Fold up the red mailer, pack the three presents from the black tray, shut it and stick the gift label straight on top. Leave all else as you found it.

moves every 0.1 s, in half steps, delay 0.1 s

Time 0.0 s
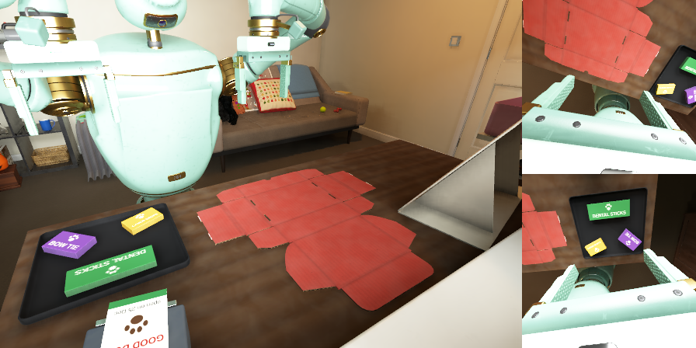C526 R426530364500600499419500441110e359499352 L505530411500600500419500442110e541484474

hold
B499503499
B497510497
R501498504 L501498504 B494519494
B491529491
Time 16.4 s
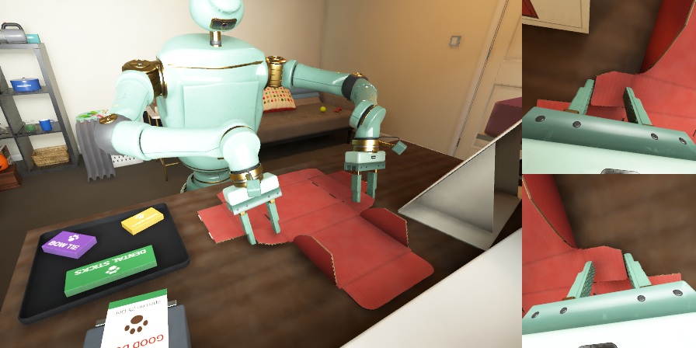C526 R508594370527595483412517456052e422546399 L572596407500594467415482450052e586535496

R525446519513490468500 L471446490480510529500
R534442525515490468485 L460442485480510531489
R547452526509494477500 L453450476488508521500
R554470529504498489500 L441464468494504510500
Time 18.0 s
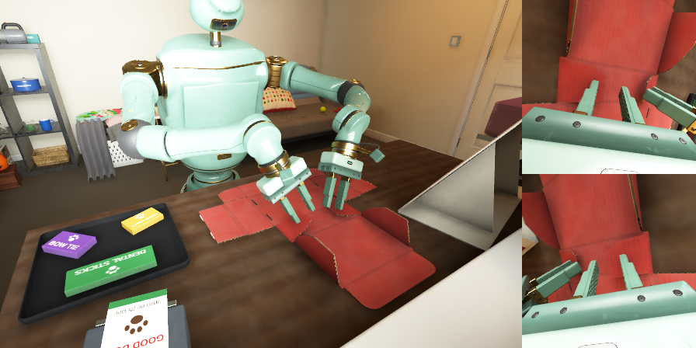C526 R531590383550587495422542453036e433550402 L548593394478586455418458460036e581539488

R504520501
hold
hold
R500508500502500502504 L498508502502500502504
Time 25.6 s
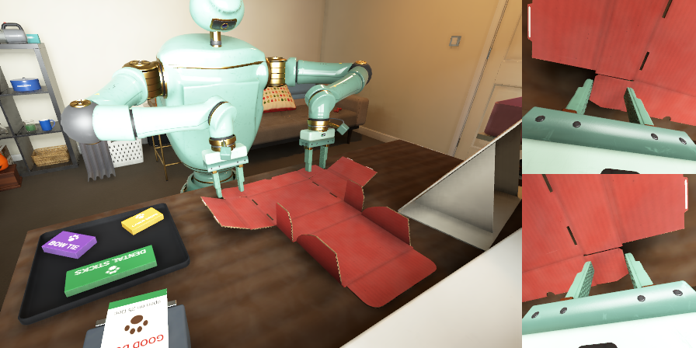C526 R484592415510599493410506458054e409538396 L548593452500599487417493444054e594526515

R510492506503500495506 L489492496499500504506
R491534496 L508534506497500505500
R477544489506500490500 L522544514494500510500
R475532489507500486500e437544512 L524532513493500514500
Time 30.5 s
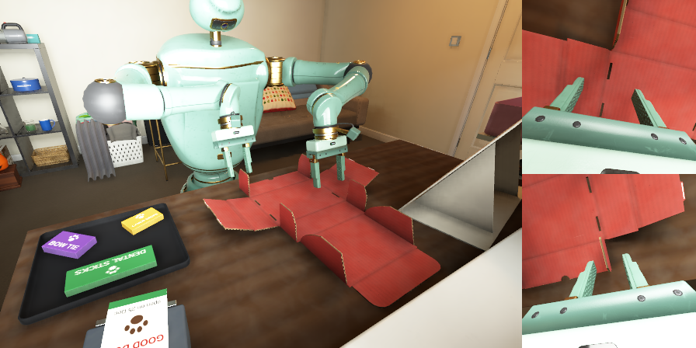C526 R490583424519593468413500451045e423527396 L553592423513597477413500451081e586525495

R508500500500498500500 L507528503
R502498500500498500492 L502520502
R498498500500500500500 L498514500
R500498500502500502500 L500514500
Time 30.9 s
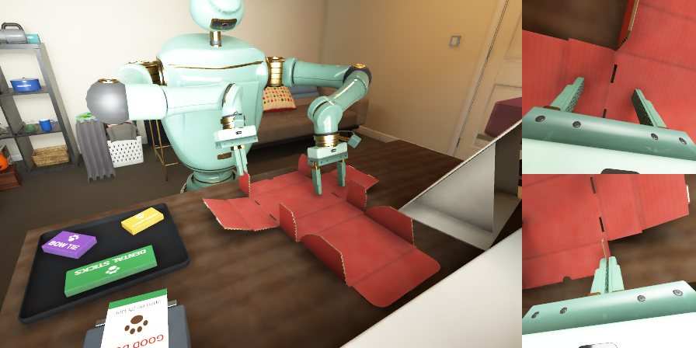C526 R492583423518593467414499449002e425527396 L554597423513597478414500450081e586528495

R505496493514500507500 L500514502
R507490486528500514500 L500518502
R511488483533502519500
R512490481533502519500 L500520502
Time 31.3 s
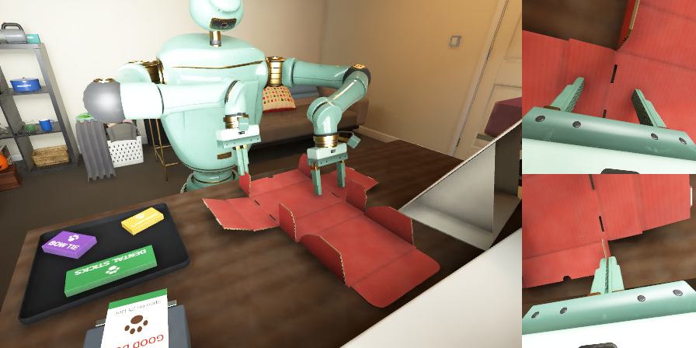C526 R493582422511598481414500449002e423527396 L554597423513596477414500450081e586528495

R514490478531502520500e513504501
R517492474531502518500
R524498462531502518500
R531502448530502516500
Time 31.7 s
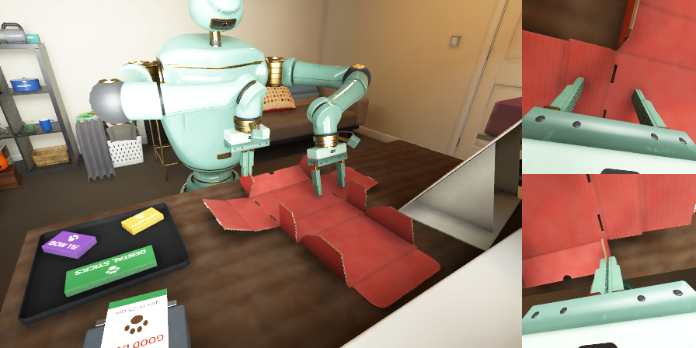C526 R495580417495600507414499449002e426527397 L554597423514596477414500449081e586528495

R539518436524502513500
R540536433517504511500 L498520502502502500500
R532552443508504506500 L498520502493502495500
R524554460 L499518504483502489500
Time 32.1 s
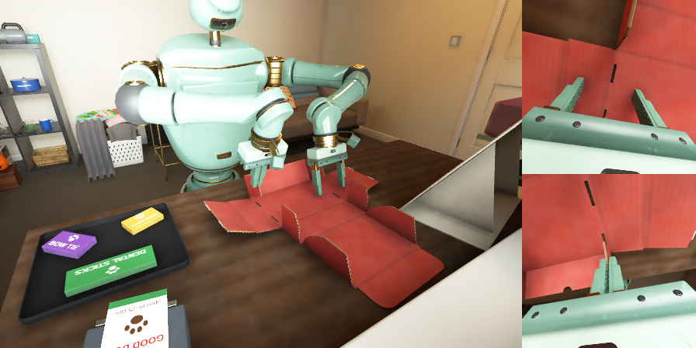C526 R502583405484595527414500448003e438529400 L554597423515596476414500449081e586528495

R514542478 L499518504478502486500
L499520504478502486500
L501520504478502486500
R500514502496502499533 L501520504481502488500
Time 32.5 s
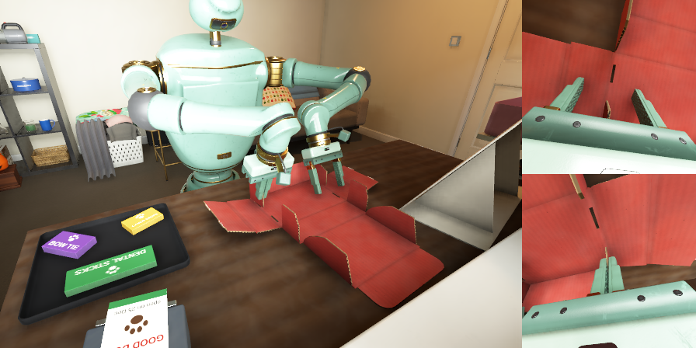C526 R504587401485595527414500449002e442532402 L554596423525588458414500449081e588530498

L501520504490502492500
hold
hold
R502494498496500499503
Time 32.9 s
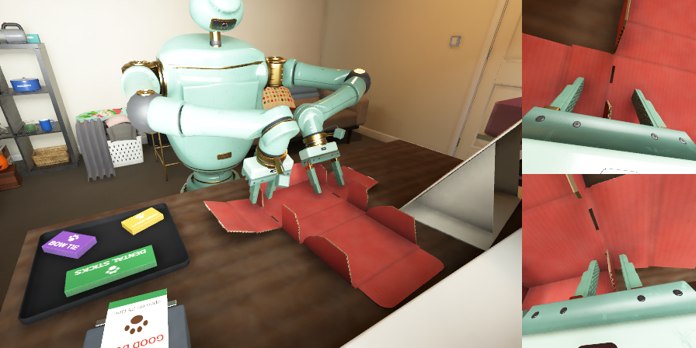C526 R504589402485596526414500450035e442534402 L554596423528583453414500449081e588532499

R508476490486500493500
R514454482474500485504
R517444476469500482500
R520444473467500481500
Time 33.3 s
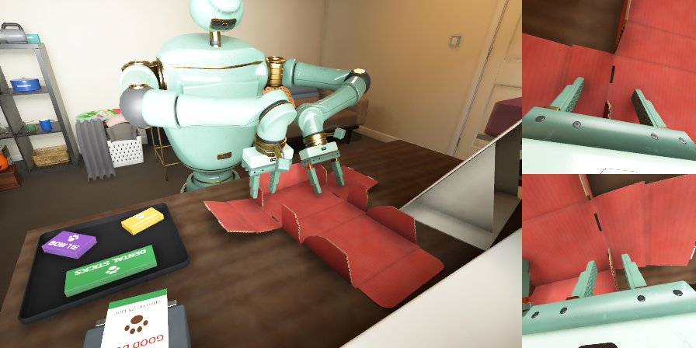C526 R506582399492599513414500450042e439530401 L554596423528584453414500449081e588532499

R528456461467500481500
R535470447469500482500e500500500
R545494428472500484500
R554516412472500484503
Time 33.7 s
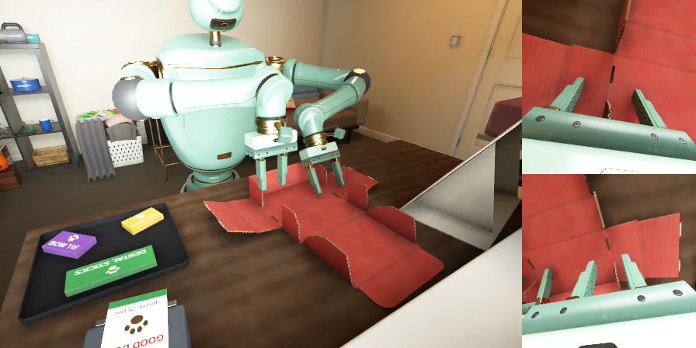C526 R513574390506599490413500450042e437526400 L554596423528584453414500449081e588532499

R557528407474498485500
R556532405476498487500
R556532405476500487500
R555532407474500485500
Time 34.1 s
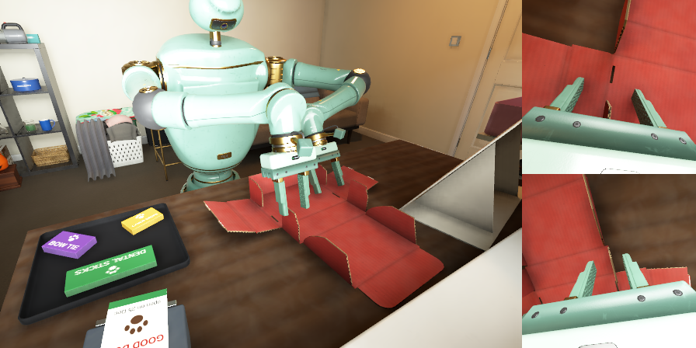C526 R524579370515595473414500450045e445532403 L554596423528584453414500449081e588532499

R549528419476500487500
R541524429481500490500
R537520438483500489500
R524512462
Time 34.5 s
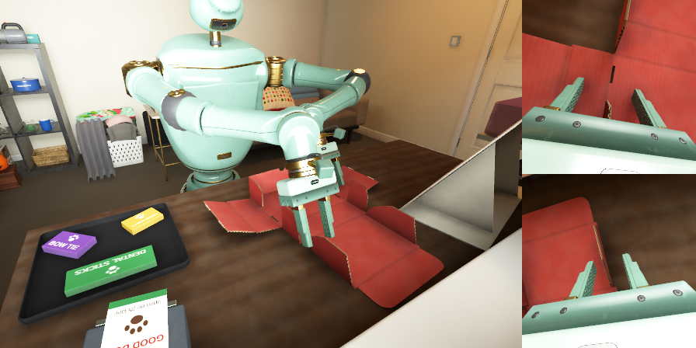C526 R534585353523589460413500450045e458535411 L554596423528584453414500449081e588532499

R509506486493500497500
hold
hold
hold
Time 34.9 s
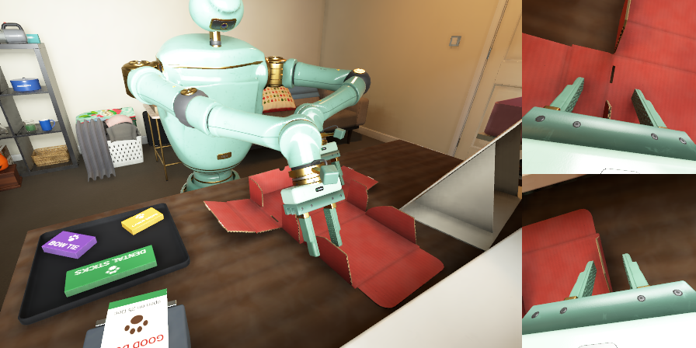C526 R536586350525587456413500450045e463535416 L554596423528584453414500449081e588532499

hold
R502502500
hold
R504502499
hold
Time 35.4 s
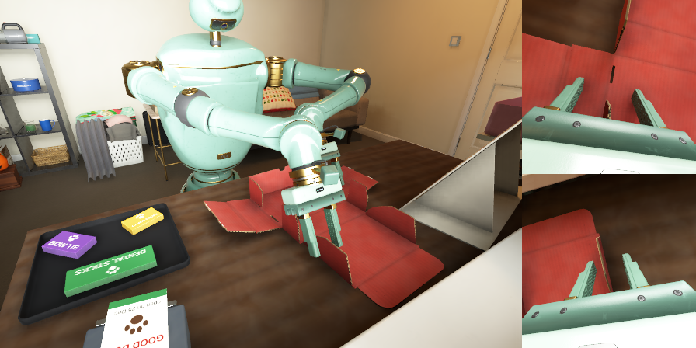C526 R536586350525586456413500450045e464535416 L554596423528584453414500449081e588532499

hold
hold
R504500499500500500475
R506498501e541488538
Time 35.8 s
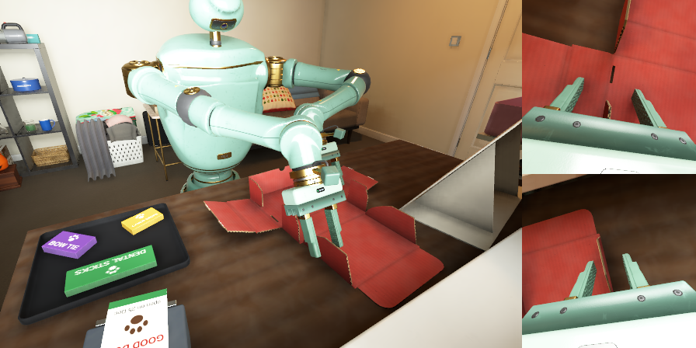C526 R536586350525586456413500450045e465535417 L554596423528584453414500449081e588532499

Re539486536
R502500502
hold
hold
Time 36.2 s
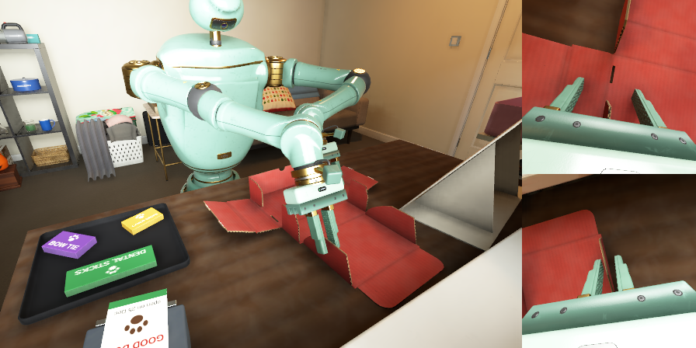C526 R537586350525586456413500450020e470532422 L554596423528584453414500449081e588532499

hold
hold
R506498499496500499500e461514462
R502500508493498495480e421526426 L501522504497504497500
R494506512495498495500
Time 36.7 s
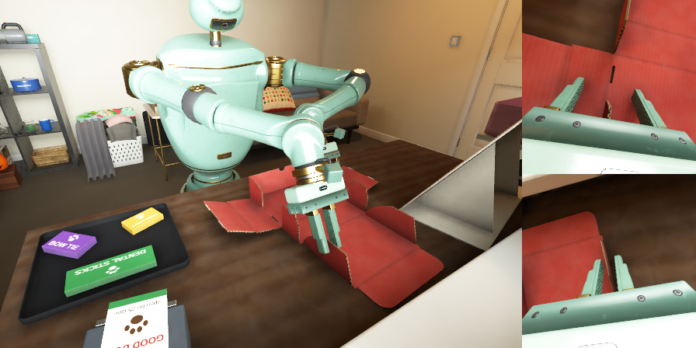C526 R538585350526585454413499450020e467533419 L554596423528584453414500449081e588532499

hold
hold
R500500500
R497484505491502496500
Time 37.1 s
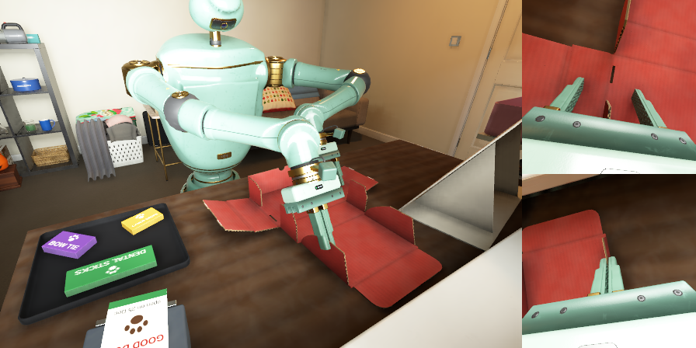C526 R537585351528584453414500449002e458536412 L554596423527583452413500450081e588532499

R492464512482502492500
R486446522476500485500 L503522503
R481438533474500483500
R474434549471500482500
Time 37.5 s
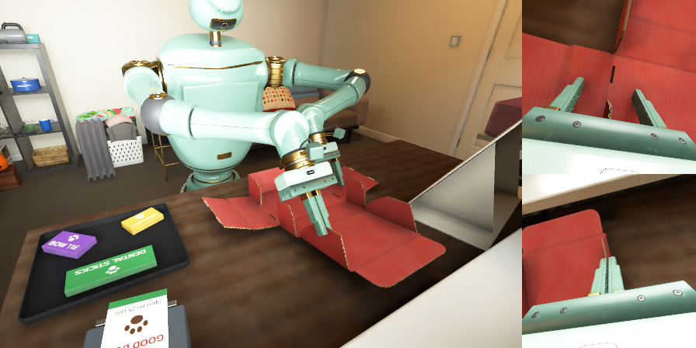C526 R535577354534573440414499450002e447536405 L553596423526583451413499451081e589532500

R471434562471498482500
R467442573476498485500
R463454580483498489500e456492486
R460468585490498492500e465494490
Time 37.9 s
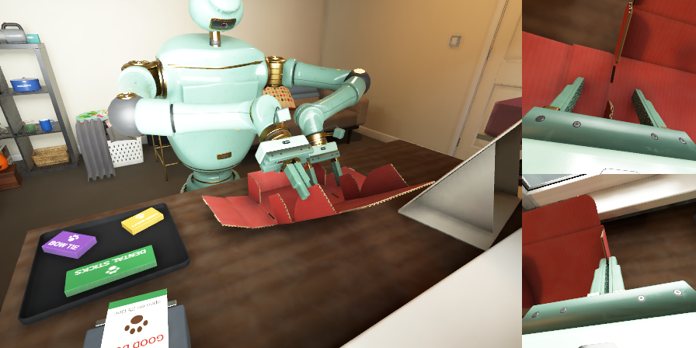C526 R527563367542552426413499450003e433535399 L553596423526583451413499451081e589532500

R458482587495498495500e474502494
R459498589e483508498
R460510587e490512500 L507522503
R468518575e494516501 L508514500492498494500
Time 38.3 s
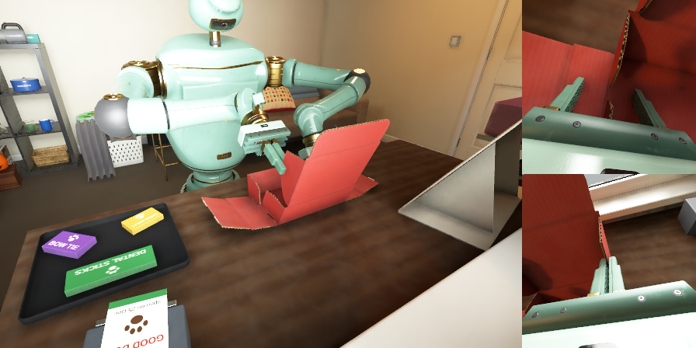C526 R517559384544545422413500451003e427535397 L553596423527583452413500451081e589532500

R476522559e498516500 L510504498485500489474
R490518535 L507504496486500491500
R498512517
R501510506 L500506498
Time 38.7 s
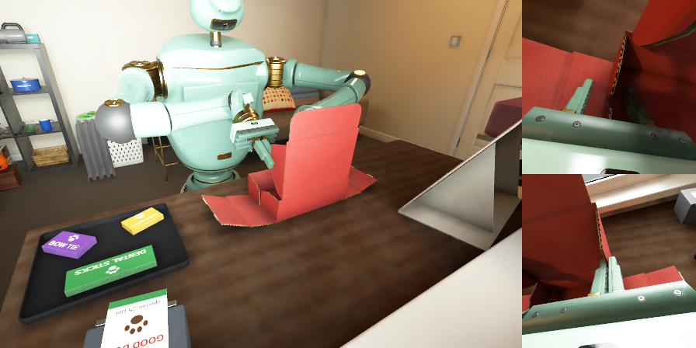C526 R512561393545545423413500450002e426538397 L555595423530579447413500450055e589533500

hold
hold
hold
L500508500498500498470
hold
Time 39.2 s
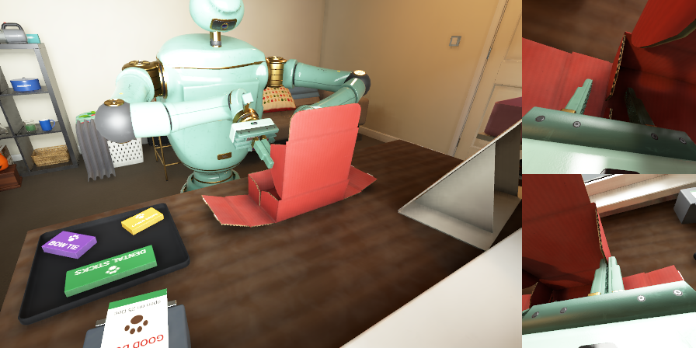C526 R512561393545545423413501450002e426538397 L554595422530579447413500451055e589533501

hold
hold
L500506500500498498475
hold
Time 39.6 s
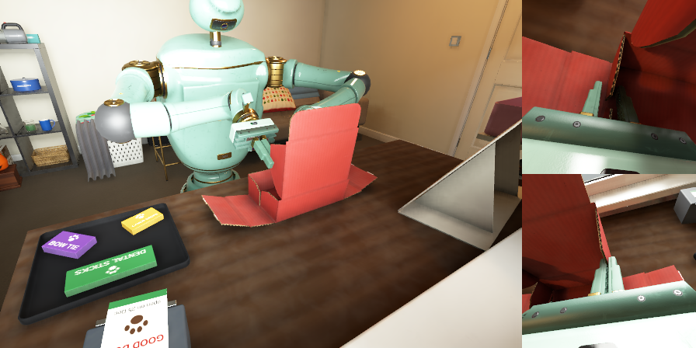C526 R512561393545545423413501450002e426538397 L554595422530579446413500451025e589533501

hold
hold
L502508500
L502510500
L502512500
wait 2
R500500500500500500500
hold
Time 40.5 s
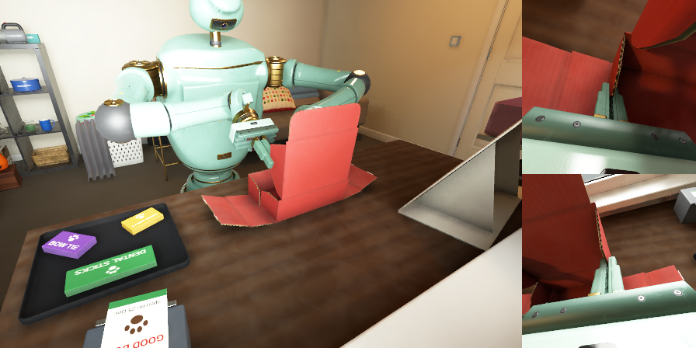C526 R512561393545545423413501450002e426538397 L554595422530579447413500451003e589533501

hold
R502500500
R502500500500500500538
hold
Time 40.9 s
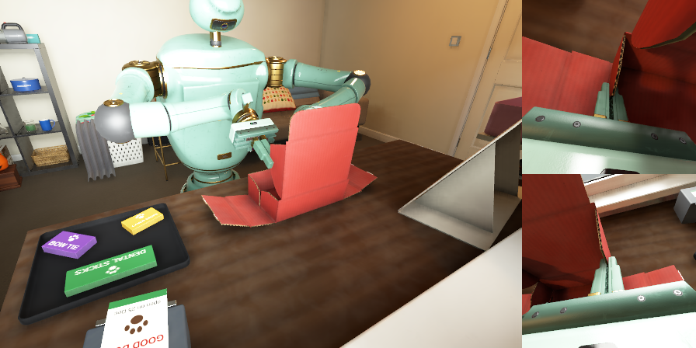C526 R512561393545545423413501450002e425538397 L554595422530579447413500451003e589533501

hold
hold
hold
R477500517510500508500
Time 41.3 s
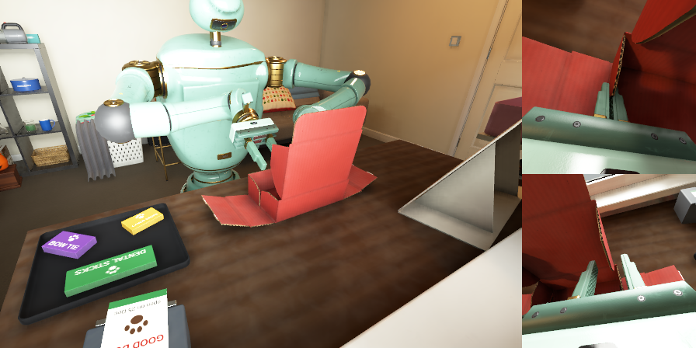C526 R512561393545545423413501450040e425538397 L554595422530579447413500451003e589533501

R444494542520502514491e482482494
R415500532522504515500
R403516496518504516488
R400532465516504515500
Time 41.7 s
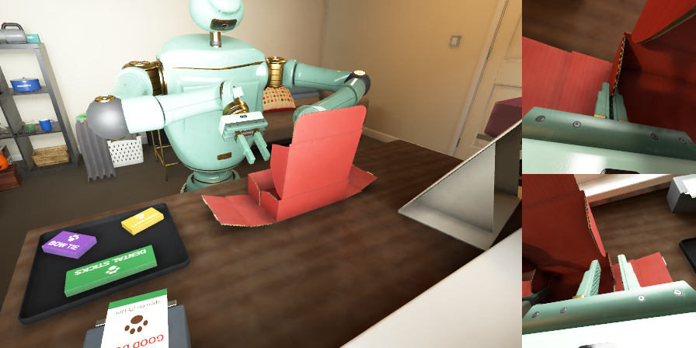C526 R502561399541556428413500451031e420535396 L554595422530579447413500451003e589534501

R401538455515504513492
R403540450516502515500
R405538452514500515494
R418550455511502514500
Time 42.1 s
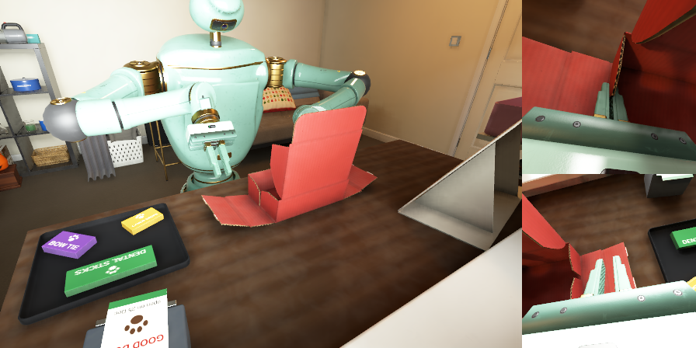C526 R480568390533568434412496452015e396537397 L554595422530579447413500451003e589534501

R437572457509502514500
R467592464507502513500
R497600476505500511500
R521578493502500508500
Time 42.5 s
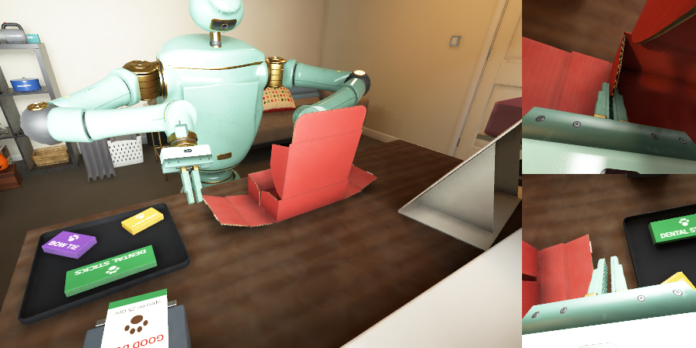C526 R467582381525575439413491452008e382542402 L554595422530579447413500451003e589534501

R535536510499500504505e543518490
R542488521505500493500
R545448525513500476524
R544438523518500469500
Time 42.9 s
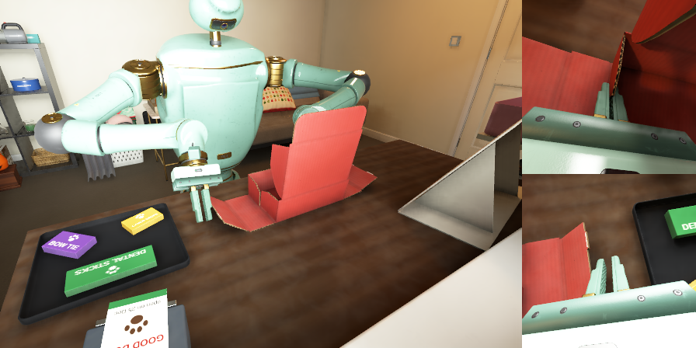C526 R473591382524576440413490452012e388546401 L554595422530579447413500451003e589533501

R541448519517502467525
R541460519517502467500
R544466523517500465515
R556478528516500470500
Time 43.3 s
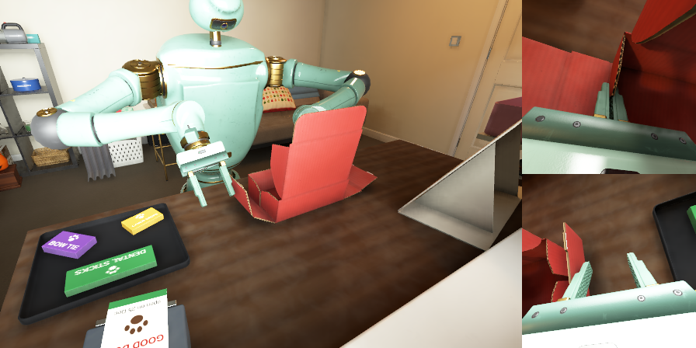C526 R481580387542576450413516453060e387543401 L554595422530579447413500451003e589533501

R566490536515500474496
R575500540511500483500
R580506543505500493482e581518486
R572512539e584512489
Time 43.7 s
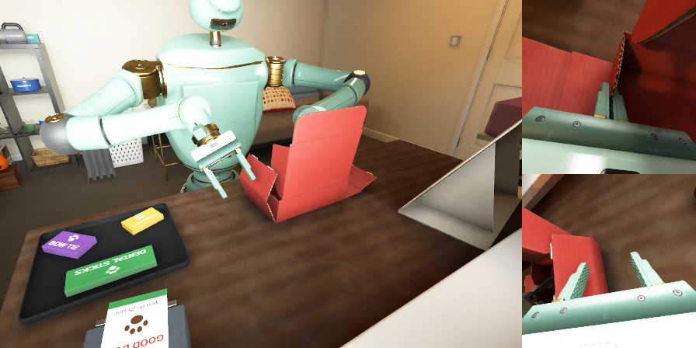C526 R494576394556571457418537456070e394547400 L555595422530579447413500451003e589533501

R563520533501498504491
R547518526496498511500
R531518518490498521500
R518522508486498528500
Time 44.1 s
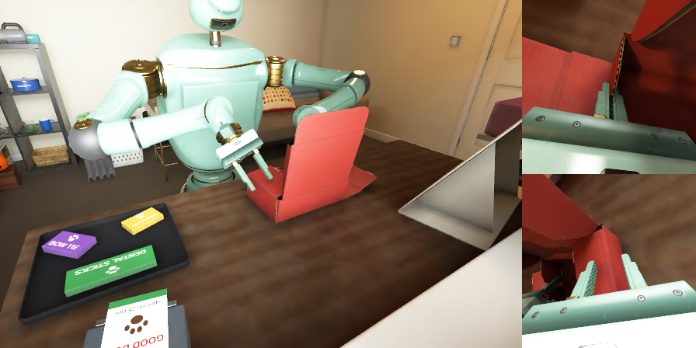C526 R507578400555572457418536456043e409549399 L555595422530579447413500451003e589533501

R510532500487498532500
R509550496492498537500
R506556492497498540485
R500552492504498534500
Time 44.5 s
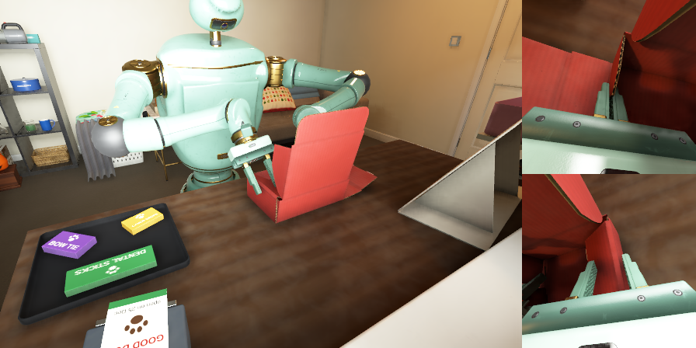C526 R510584401539578451413514452044e422547399 L555595422530579447413500450003e589533501

R492546492512498526470
R488544492516500517500
R481540490515500511490
R481536490510500508490
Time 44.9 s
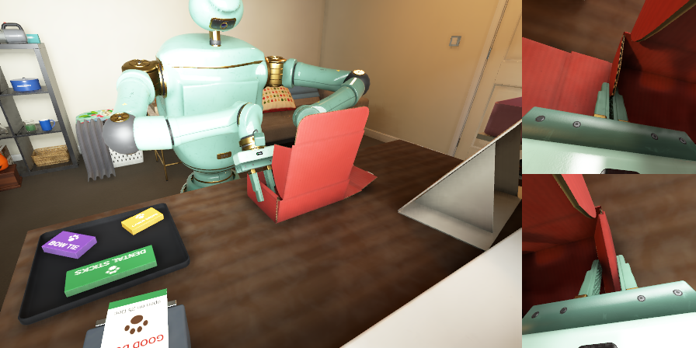C526 R509589400526585455412501452024e426546399 L555595423530579447413500451003e589533501

R485530489506500507490
R490522490501500506490
R492522492499502506491
R492520494499502506493
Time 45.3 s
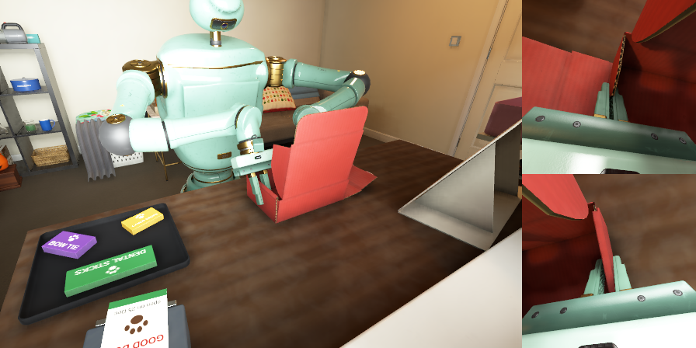C526 R507591399525588459413502451015e424547399 L555595423530579447413500451003e589533501

hold
R496518493497502503500
R498516492487502497500
R500516492480502494500
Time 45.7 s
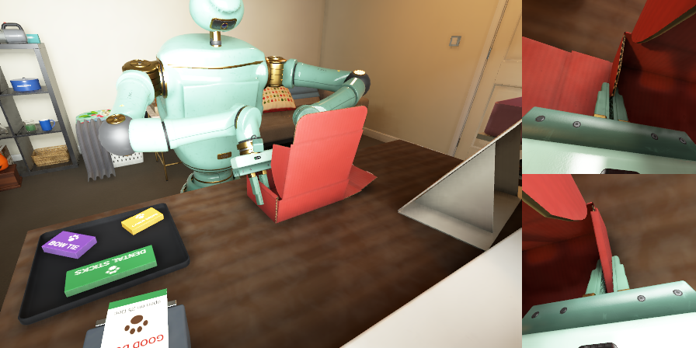C526 R507591399525587459413502451012e424547399 L555595423530580447413500451003e589533501

R500516490478502493500
R502520489482502494500
R502524489487502495500
R500528490492502500496
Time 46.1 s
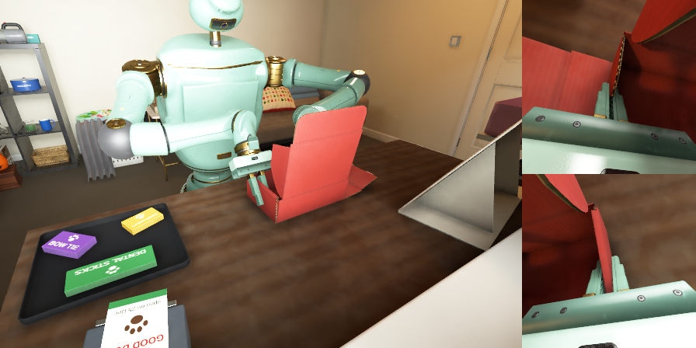C526 R507591399531579447413501451013e423550400 L554595423530580447413500451003e589533501

R498530490
R498532490
R500532490496502501492
R500532490496502501500
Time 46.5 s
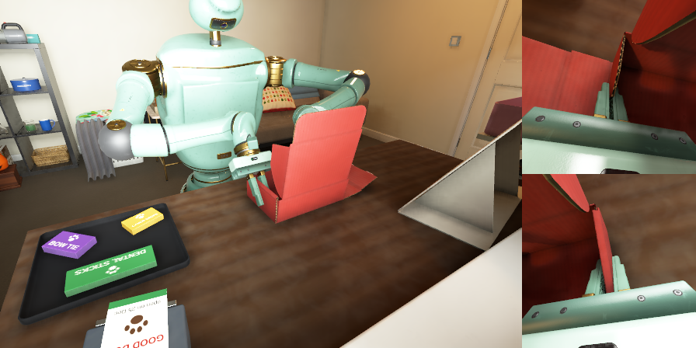C526 R507591399532578446413501451013e423550400 L554596423530580448413500451003e589533500

R500530492496502501497
hold
R502530491
hold
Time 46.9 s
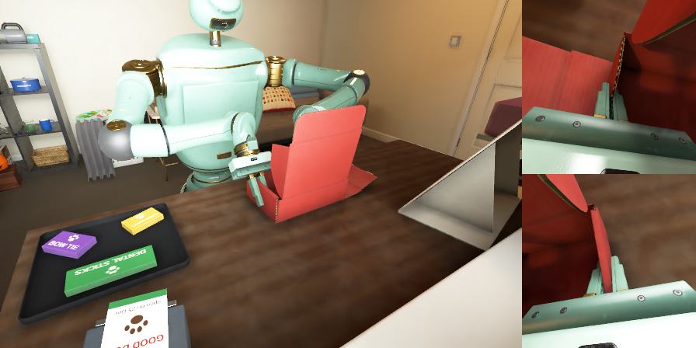C526 R507592398531578446413501451010e423550400 L554596423530580448413500451003e589533500

hold
hold
R502508491496500501504
R500490492496500501497e501488496
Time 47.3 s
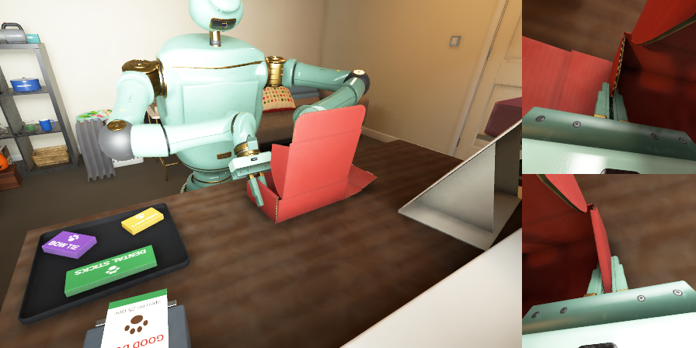C526 R507592398531578446412501452010e423550400 L554596423530580448413500451003e589533501

R500484492e501486496
R499486494496502499494 L502510498
R499492496496500499500
hold
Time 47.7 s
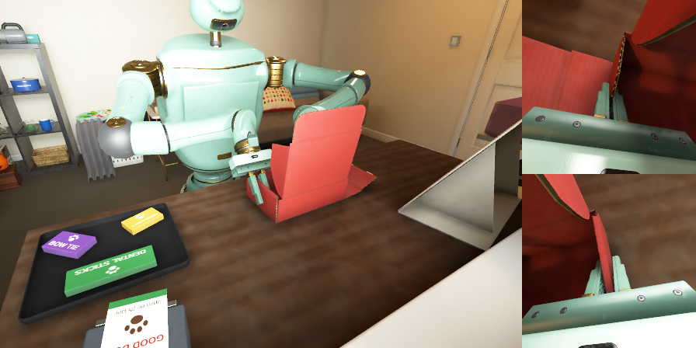C526 R507589398531577445412500452014e424548399 L554596423530580448413500451003e589533501

hold
hold
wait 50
R500508498
R502516500
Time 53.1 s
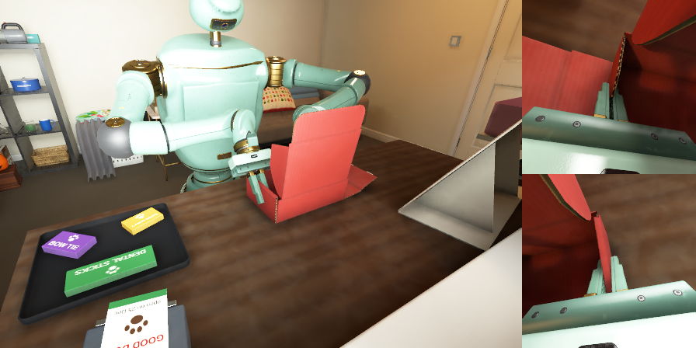C526 R507589398531577445413500451009e423548399 L554596422530580448413500451003e589533500

R500524500
R500528500
R500530500
R500530500
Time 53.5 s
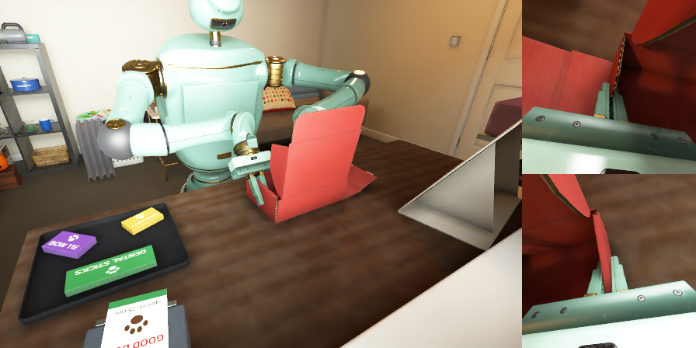C526 R507591397532576444413500451009e423549400 L554596422530580448413500451003e589533500

R500532500
R500534500
hold
R502532498
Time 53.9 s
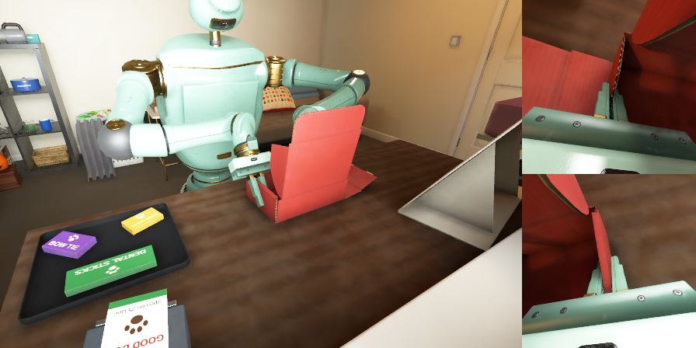C526 R507592398531577445413500451010e423550400 L554596422530580448413500451003e589533500

hold
R502530498
R502530498498502500504
R500526498507502505500
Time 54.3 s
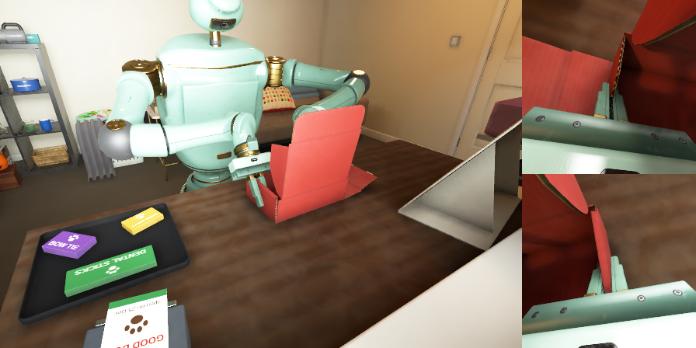C526 R507592398531578445413500451009e423550400 L554596422530580448413500451003e589533500

R498520500515502511500
R497512497517502512500
R499504496517502512487
R499500496512502508500
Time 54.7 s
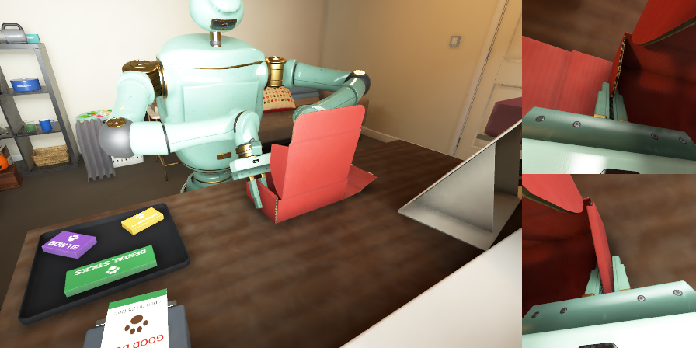C526 R506593399524587457413500451010e424548399 L554596422530580448413500450003e589533500

hold
hold
R500502500500502500497
R502500500493502495500
R503498497484502491500
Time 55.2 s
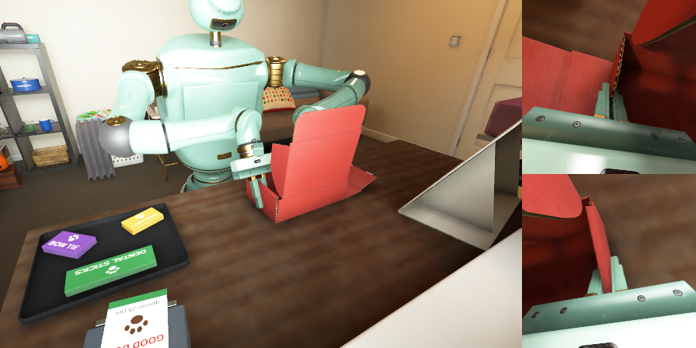C526 R506593398523588459413500451009e424548399 L554596422530580448413500450003e589533500

R505498497479502490507 L504510499497500497500
R505502495477502489500
R505508497479502490500
R503516497484502493500
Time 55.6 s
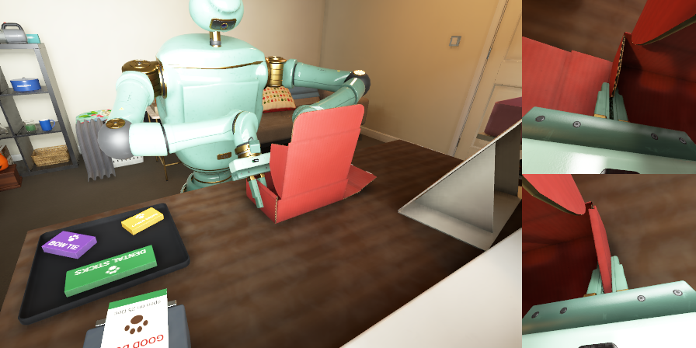C526 R507592398529582450413501451010e423549400 L554595422530579447413500451003e589533500

R502524500488502494500
R502528500
R500530502
hold
